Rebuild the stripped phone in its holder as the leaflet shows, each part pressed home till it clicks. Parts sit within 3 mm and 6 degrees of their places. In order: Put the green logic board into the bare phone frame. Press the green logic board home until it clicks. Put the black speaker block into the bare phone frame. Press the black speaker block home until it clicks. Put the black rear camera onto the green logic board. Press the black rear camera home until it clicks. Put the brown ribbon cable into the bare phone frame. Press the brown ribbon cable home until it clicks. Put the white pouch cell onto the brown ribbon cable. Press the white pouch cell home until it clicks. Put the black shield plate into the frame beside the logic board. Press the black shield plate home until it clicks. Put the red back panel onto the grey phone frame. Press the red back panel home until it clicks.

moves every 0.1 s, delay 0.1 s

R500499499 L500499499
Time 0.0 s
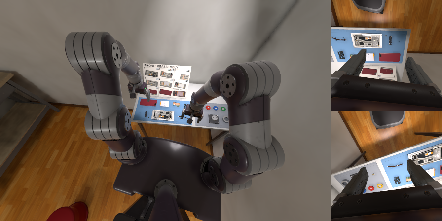C560 R546666326500600501403500525094e552548293 L467647355500600501403500525094e467540306

B501495500
B502482500
B504467500
B506459500
B506461500
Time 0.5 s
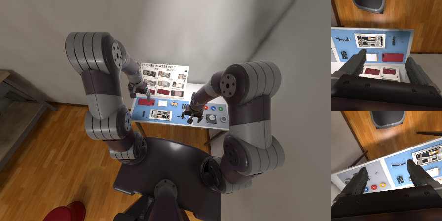C560 R548665326501600501403501525094e553547292 L468647355501600500403501525094e468539306

B504471500
R495499500
hold
hold
L498500499
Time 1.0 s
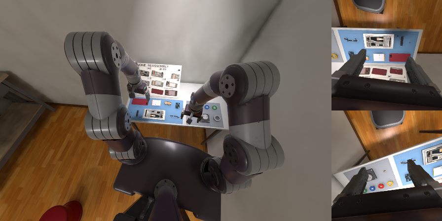C560 R545666326500600501403500525094e551548293 L466647355500600501403500525094e467540306

hold
hold
hold
hold
hold
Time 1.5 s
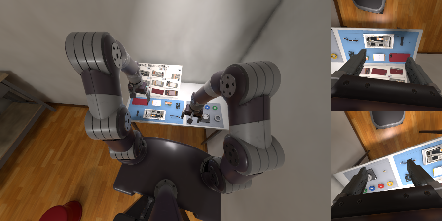C560 R546666326500600501403500525094e551548293 L466647355500600501403500525094e466540306

hold
R502499498 L505500503
R506499497 L511501508500500500477
R509500496 L518504514
R512500494 L524508520
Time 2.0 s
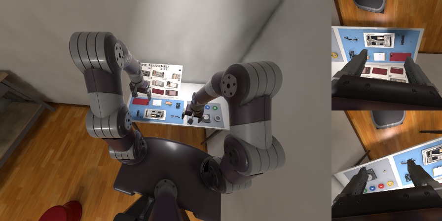C560 R547666326500600501403500525094e552547293 L470647358500600500403500525074e468540308

R514499493 L530515526
R517499492 L534522530
R519499491 L535527530
R521500490 L533530529501499500500
R522499490 L532533527
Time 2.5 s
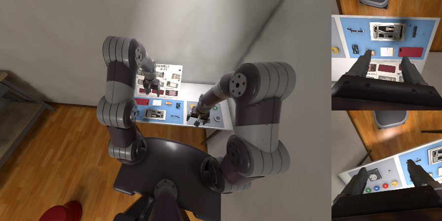C560 R556666322500600501403500525094e556546291 L486658372500600499403500525071e476550322

R522499490 L530535526
R521499490 L529537525
R520499490 L527539524
R519499491 L525542522
R518500492 L523543521
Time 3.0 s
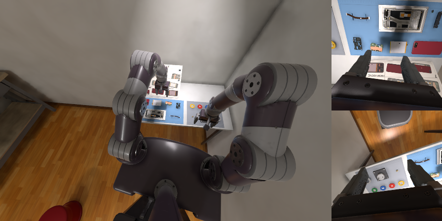C560 R567666317500600501403500525094e563545288 L501678386499600499403500524071e486570337

R515500493 L521545519501499499500
R512499493 L518547516
R509499495 L514547512
R506499496 L510546509
L506540506
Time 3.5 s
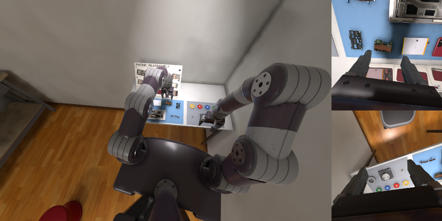C560 R574666315500600501403500525094e567545286 L510702394500600499403500523071e493596345

L503531503
L501519501
L500510500
L500504500
hold
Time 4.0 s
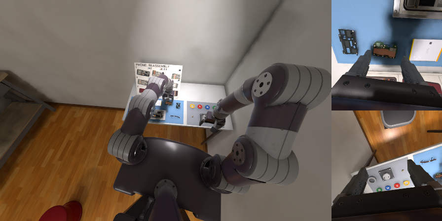C560 R574666314500600501403500525094e567545286 L512714396500600500403500523071e494611347

hold
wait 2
L500499498
R500499498 L500498498
L499498498
hold
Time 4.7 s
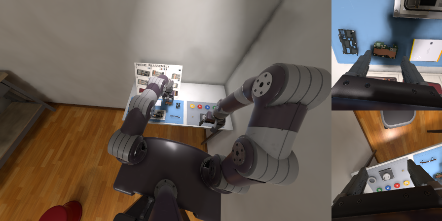C560 R574666314500600501403500525094e567545286 L512714396500600500403500523071e494611347

R499499499
L500499499
hold
L502501498500499500500
L504504497
L503508497
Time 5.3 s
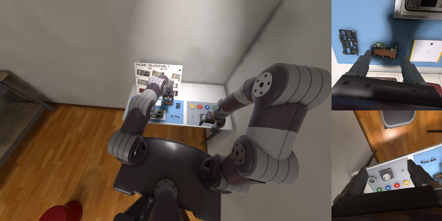C560 R574665314500600501403500525094e567544286 L512715395500600500402500522071e494611346

L501511498
L500512499
L500512499
L500508500
L499504500
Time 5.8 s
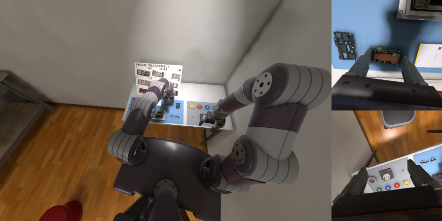C560 R574665314500600501403500525094e567544286 L513721395500600499402500522071e495617346

hold
hold
hold
L500499499500499500496
hold
L500499499500500500496
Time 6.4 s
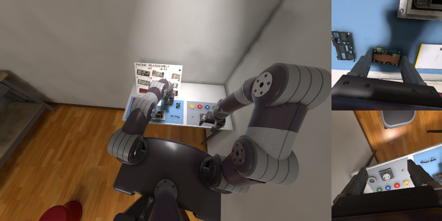C560 R574665314500600501403500525094e567544286 L513722395500600500402500521067e494618346

hold
L500499499501500500496
hold
L500499498500500500500
hold
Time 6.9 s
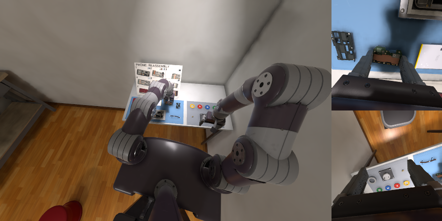C560 R574665314500600501403500525094e567544286 L513722395500600500402500521064e495618346

L499499499
hold
hold
L499493499
L498486498500502500500
L491479493500510500500
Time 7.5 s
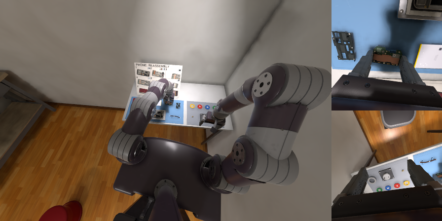C560 R574665314500600501403500525094e567544286 L513720395500600500402500522064e495617346

L482476487500520500500
L471477480499529500500
L462482475499534500500
L457487472499537500500
L457492471499537501500
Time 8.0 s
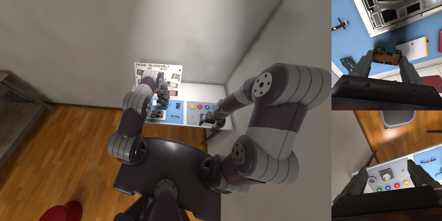C560 R574665314500600500403500525094e567544286 L500710387501600501422500562064e489599346

L456496470500538501500
L456500471500538501500
L457503472500537501500
L460506473499536501500
L468510478500531500500
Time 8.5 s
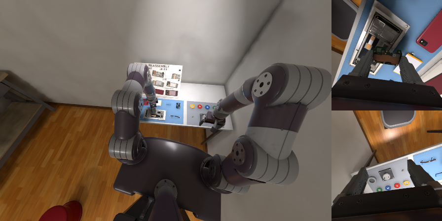C560 R574665314500600501403500525094e567544286 L477710372500600501479499598064e475589344

L476512484500524500500
L486511490500514501500
L494507495500506501500
L499503498
L500500499
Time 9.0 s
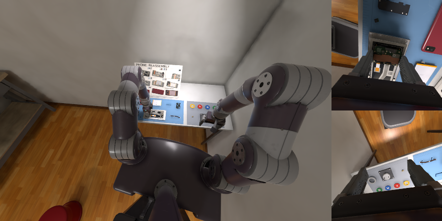C560 R574665314500600501403500525094e568545286 L468715366500600500509500600064e468591344

hold
hold
L501505499
L502509499
L501508499
L500504499
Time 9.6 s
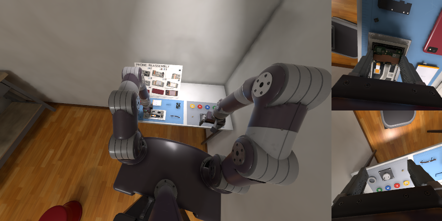C560 R574665314500600501403500525094e567544286 L469718367500600500509500600064e468594345

hold
hold
hold
L500499499500500500510
L500499499500500500505
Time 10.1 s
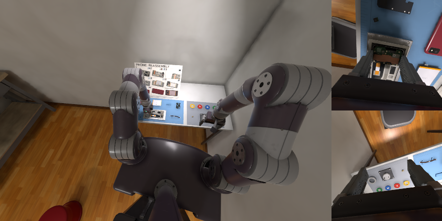C560 R574665314500600501403500525094e567544286 L469719366500600500509500600064e468595345

hold
hold
L500497499
L500495499
L500494499
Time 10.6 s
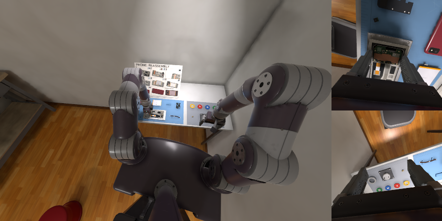C560 R574665314500600501403500525094e567544286 L469718366500600500509500600069e468594345

L499495499
L498498499500500500461
hold
L499500499
L499501499
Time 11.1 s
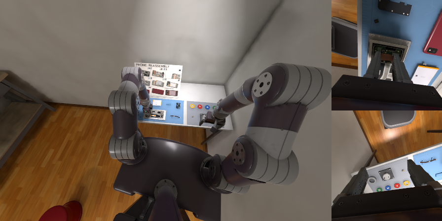C560 R574665314500600501403500525094e567545286 L468717366500600500509500600030e468593345

L499502499
L500503499
L500503500
L500504500500500499500
L500505499
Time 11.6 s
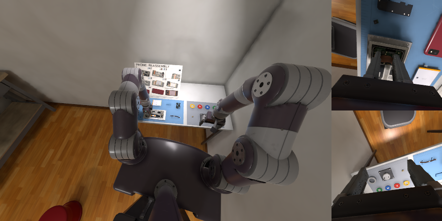C560 R574665314500600501403500525094e567545286 L468719367500600500509500600030e468595345

L500506499
L500507498
L500506499
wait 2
L500500499
L498494499499500500539
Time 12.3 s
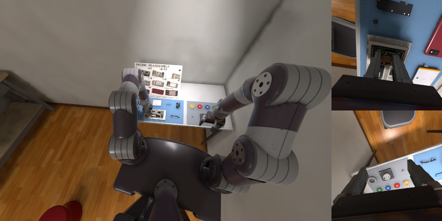C560 R574666315500600501403500525094e567545287 L468719367501600501509499600030e467596346

L491485499
L482479499
L474483499
R500499498 L469491500
L466497501
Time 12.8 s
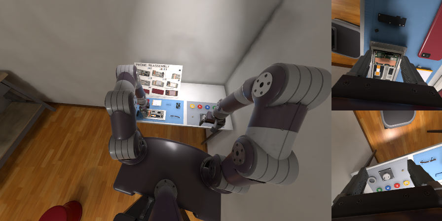C560 R574665314500600501403500525094e567544286 L461713367501600500509500600069e462590344

L466501501
L470505500
L475508499
L485509499
L494506499
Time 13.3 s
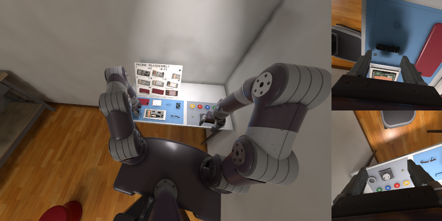C560 R574665314500600501403500525094e568544286 L445715367501600499509501600069e450592343

L499503500
hold
hold
hold
hold
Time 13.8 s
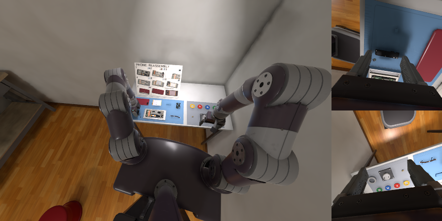C560 R574665314500600501403500525094e568544286 L443717368500600500509500600069e449594343

hold
hold
L501499499
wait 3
L500504499
L500509499501500500500
L500511500
L499508500
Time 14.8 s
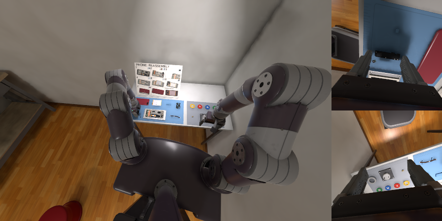C560 R574665314500600501403500525094e568544286 L443719368501600500509500600069e449596343

L500505499
L500502499
hold
hold
hold
L501499499500500500496
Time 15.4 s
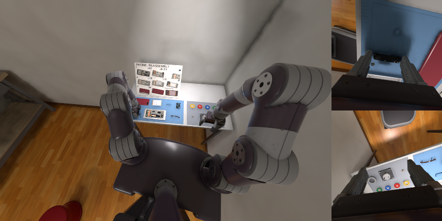C560 R574665314500600501403500525094e568544286 L443722368500600500509500600069e448599344

hold
L500499499500500500496
hold
L500499499500500500496
hold
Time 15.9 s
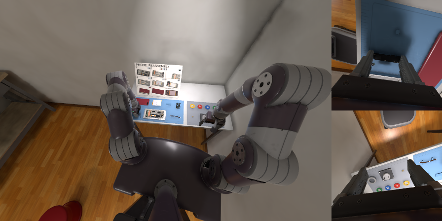C560 R574665314501600501403500525094e568544286 L443722368501600500509500600061e448599344

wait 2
L501493499
L503487499
L511480499
L523477497
L537478496
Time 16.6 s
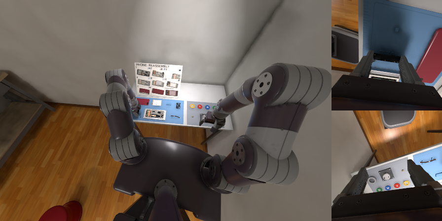C560 R574665314501600500403500525094e568545286 L445717367500600500509500600061e450594343

L548484495
L554489495
L555493495500501500500
L555498495
L555501495
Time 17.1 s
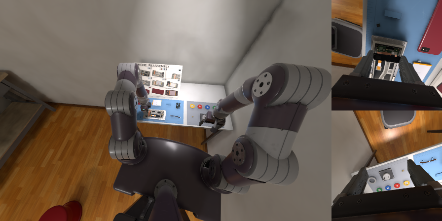C560 R574665314501600500403500525094e567545286 L468710366499600501509500600061e468586343

L553505495
L548508496
L539512497
L528514497
L515512498
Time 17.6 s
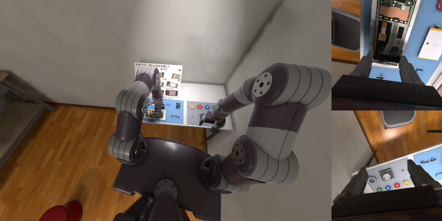C560 R574665314500600501403500525094e567544286 L494713364499600500510500600061e487590341

L506508499
hold
hold
hold
hold
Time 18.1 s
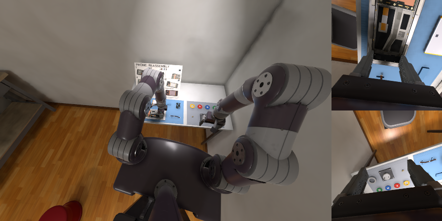C560 R574665314500600501403500525094e567544286 L498717364500600500510500600061e490594341

hold
L499500500
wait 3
L500501498
L501504498500500501500
L501504498
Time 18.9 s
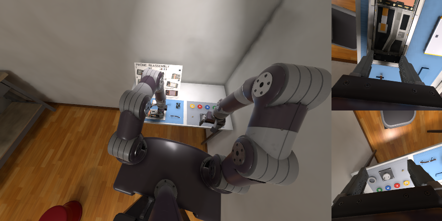C560 R574665314500600501403500525094e567544286 L498717364500600500510500600061e490594342

L500502499
hold
hold
hold
L500499499500500500510
L500499499500500500505
